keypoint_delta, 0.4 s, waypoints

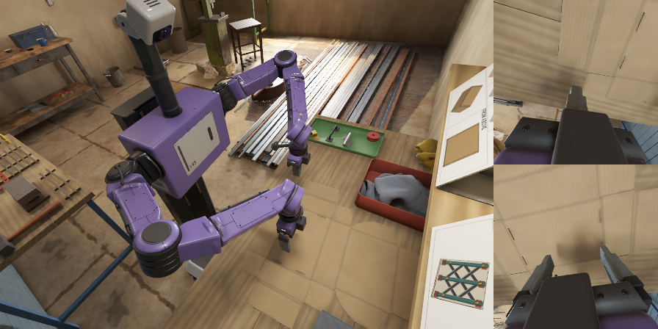R 58 724 371, 6 100 -4, -49 0 -87, 91. L 116 725 647, -1 100 0, -49 0 -87, 0. Base. Camera 815, -9 71 70, 99 13 0

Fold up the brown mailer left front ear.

R513540503504500502500500494 L497538504502500500502500500 B500500500
